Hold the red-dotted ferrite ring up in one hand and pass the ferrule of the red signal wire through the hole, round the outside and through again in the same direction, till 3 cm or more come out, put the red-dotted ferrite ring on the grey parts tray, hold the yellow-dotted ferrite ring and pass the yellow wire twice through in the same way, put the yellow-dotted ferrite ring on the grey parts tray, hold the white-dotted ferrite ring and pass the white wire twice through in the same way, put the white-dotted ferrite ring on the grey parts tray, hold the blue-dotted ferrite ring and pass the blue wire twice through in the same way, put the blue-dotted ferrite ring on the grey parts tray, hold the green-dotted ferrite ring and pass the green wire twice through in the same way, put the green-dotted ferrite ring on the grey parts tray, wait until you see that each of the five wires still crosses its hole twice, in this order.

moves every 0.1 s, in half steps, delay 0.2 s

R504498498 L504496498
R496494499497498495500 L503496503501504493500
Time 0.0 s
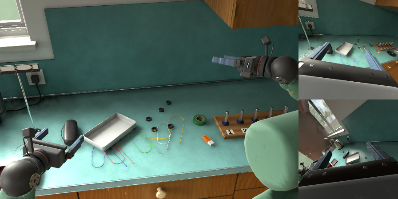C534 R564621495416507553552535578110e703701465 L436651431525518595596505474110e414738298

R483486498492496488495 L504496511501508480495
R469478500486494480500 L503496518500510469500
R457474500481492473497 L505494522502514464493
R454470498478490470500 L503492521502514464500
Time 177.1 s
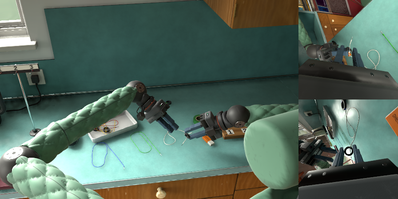C534 R540705491415551512550586491028e712670468 L527694485570564468450576542026e407661405

L512522486500504500497
L520538480499506502500
L526546475499508502500
L531546474499506502500
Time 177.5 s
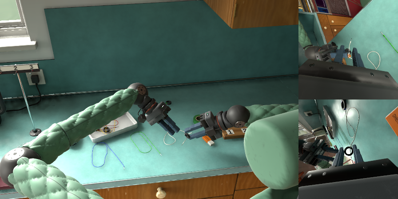C534 R540705491415551512550586491028e712670468 L528697484569564467451576543026e407662406

L531540476
L528532479499502502500e514514517
L523522483
L513508490500500500500
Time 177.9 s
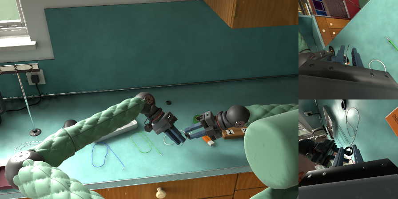C534 R540705491415551512550586491028e711670468 L534707479567564464451576544023e409667408

hold
hold
L498498499500500500477
hold
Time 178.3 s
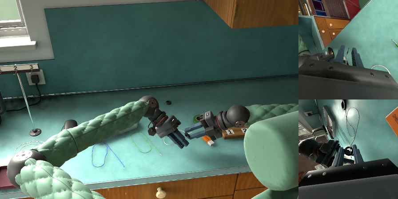C534 R540705491415551512550586491028e712670468 L537709478567564463451576544023e410668409

hold
hold
hold
hold
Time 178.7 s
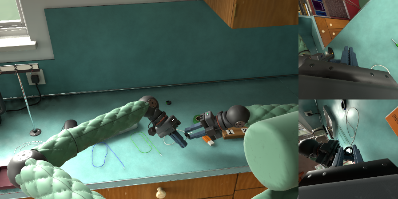C534 R540705491415551512550586491028e712670468 L537709478567564463451576544002e410668409

R500496497 L500496497501500498500
R503488503506498500500 L500492500511498493500
R507478511510498501500 L502490501519498487500
R511466518517496502500 L503488503526498482500
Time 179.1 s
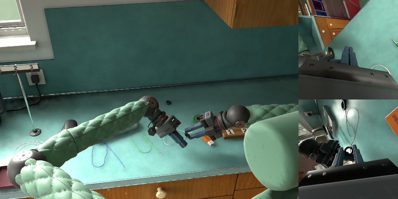C534 R540705491415551512550586491028e712670468 L537709478568564464452576544002e410668409

R515458523521496503500e510480495 L505486504528498482500
R516452527521496503500e512472495 L503486505530496481500
R516452530521496503500 L503484505531496479500
R516454527521494503500 L503486505530496481500
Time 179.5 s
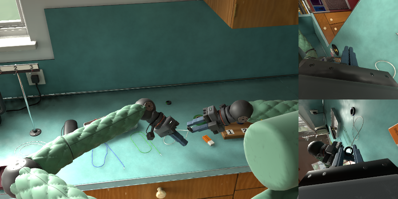C534 R542699494414548515549587502028e714667467 L538708479574562474459573555002e407672404

R515454526521494503500 L503484505530496481500
R513462522520496501500 L503484505527498481500
R510470516514498502500 L502488504524498484518
R505482507509500502500 L503490500515498489500
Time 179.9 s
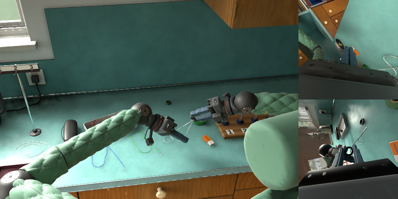C534 R546689501412544520547586518028e718662465 L539704481584554491468563571002e404678397

hold
hold
L497496500
L487488502498502499500e503494508
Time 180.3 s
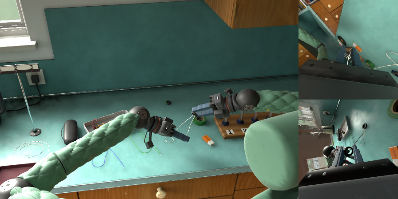C534 R547686503412542522546586523028e719661464 L539703481587549496471559576020e402682394

R500496497 L475476508496504499505e502492507
L465458523490506497500e510498516
L465444538482510493500e521500534
L479440556478514489500e540498564
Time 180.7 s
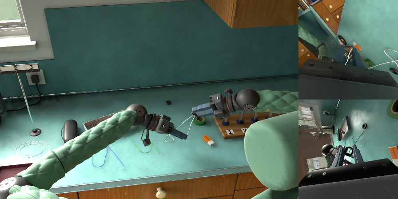C534 R547686503412542522546586523028e719661464 L536700483587548493473561575025e402681394

L498442564478516489500
L506456555481514492500
L506468536487510494500
L503480515
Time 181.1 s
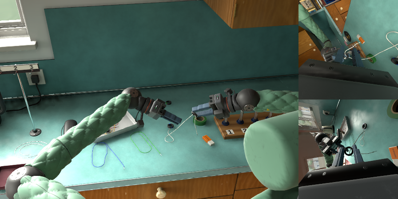C534 R547686504412542522546586523028e719661464 L532689495589540478484573567025e408679403

R498496493
R497496495 L498496496
hold
hold
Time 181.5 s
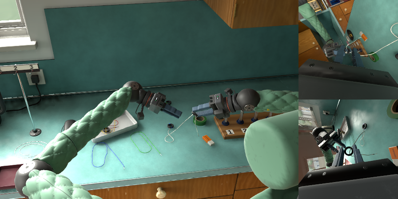C534 R547686503412542522546586523028e719661464 L533686498589537473488576564025e413679409

hold
hold
R497498497
hold
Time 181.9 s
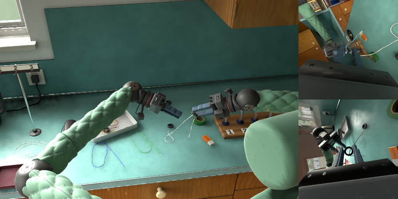C534 R547686504412542522546586523028e719661464 L533686499589537473488576564025e413679409

hold
hold
R498498496
hold
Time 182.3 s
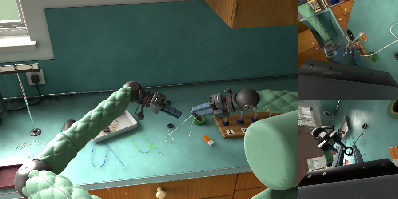C534 R547686504412542522546586523028e719661464 L533686498589537473487576564025e412679409

hold
hold
hold
hold
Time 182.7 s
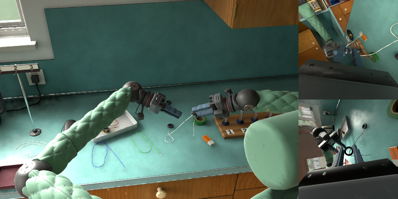C534 R547686504412542522546586523028e719661464 L533686498589537473487576564025e413679409

hold
hold
hold
hold
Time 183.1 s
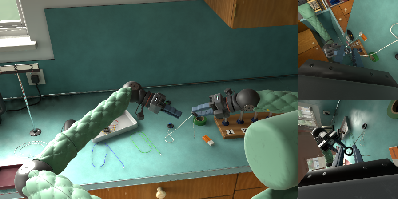C534 R547686503412542522546586523028e719661464 L533686498589537473487576564025e412679409

hold
hold
hold
hold
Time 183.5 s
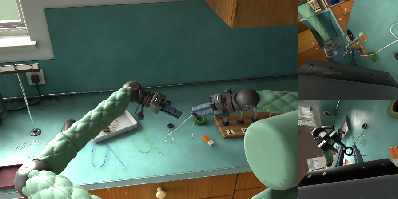C534 R547686503412542522546586523028e719661464 L533686498589537473487576564025e412679409

hold
hold
hold
hold
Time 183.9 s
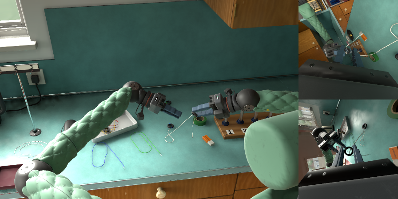C534 R547686503412542522546586523028e719661464 L533686498589537473487576564025e412679409

hold
hold
hold
L513502498511498496500
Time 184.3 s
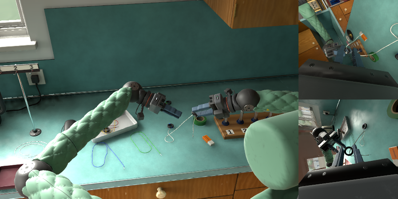C534 R547686503412542522546586523028e719661464 L533686498589537473487576564025e412679409

L527510497523494491500
L538516496532492488500e505536494
L541516495534492487500
L546514495534492487500
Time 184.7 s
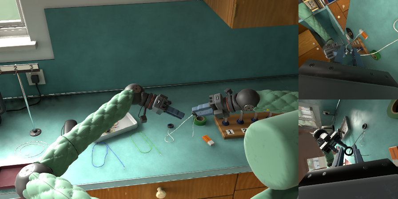C534 R547687504412542522546586523028e719661464 L537688498591536479489570571025e413682408

L551516493529492491500
L548516494518496494500
L539512494e520518517
L522504495
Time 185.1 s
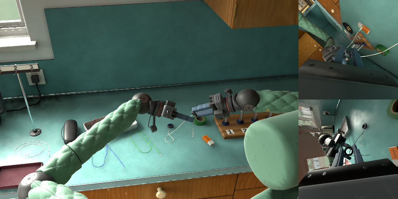C534 R547686503412542522546586523028e719661464 L547692498594532492489553584025e413689406

hold
hold
L497498497500500500475
hold
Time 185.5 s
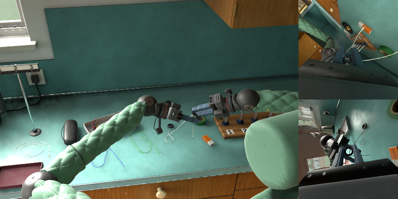C534 R547687504412542522546586523028e719661464 L551693497594532492490552585025e415691408

hold
L500496497
hold
hold
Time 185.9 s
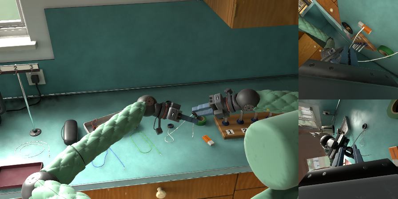C534 R547686504412542522546586523028e719661464 L551693497594532492490552585000e415691408

L497498495
R503496500 L491500492494500500500
R510496503500498500500 L484502488489502504500
R519496506e504488495 L473504485484504507500
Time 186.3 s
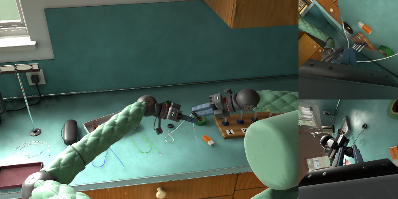C534 R547686504412542522546586523028e719661464 L550693497594532492490553584000e415691408

R523496507 L467504480481504507500
R523496507 L464506477478504507500
R523498507 L464510477478506507500
R523496507 L463512479482506506500e492494493
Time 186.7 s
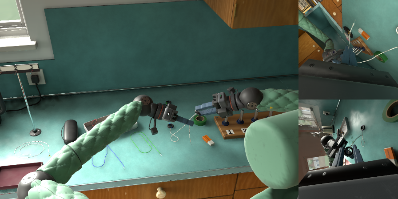C534 R551686505412542521546586523028e722659462 L546695495593534486489561579000e413688406

R526496507 L459518480485504505500e491492492
R527496502 L456522481486502504500
R527494499 L457522482489502504500
R527494497 L456524484492504503500
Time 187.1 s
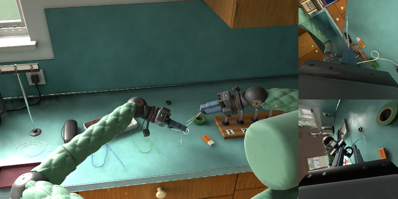C534 R557686507412542521546586523028e725659458 L537698490591536478488571569000e410686403

R526496491501500498500 L458524490493504502500
R521496479505498497500e513494488 L464520508494504498500
R513496464511498493500 L474512528497504495500
R501494443514498493500 L487496549501506493500e533512541
